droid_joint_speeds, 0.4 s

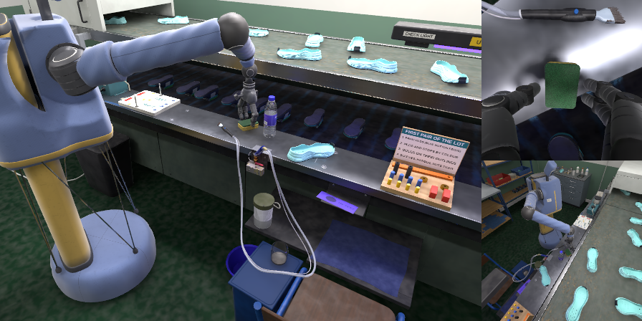R joints 108 30 -124 92 -65 14 67, 840 -208 799, 0 0 -100, 12 99 0, 78, tips 0 -51 176, 15 49 178, -15 50 178. Torso joints 589. Base. Camera -62 -1480 1562, 47 69 -55, 83 -55 1

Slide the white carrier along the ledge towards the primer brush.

[0.02, 0.00, 0.01, 0.00, -0.02, 0.01, 0.00, 0.49, 0.000, 0.000, 0.000, 0.000, 0.000, 0.000, 0.000, 0.000, 0.000, 0.092, 0.000, 0.000, 0.000]
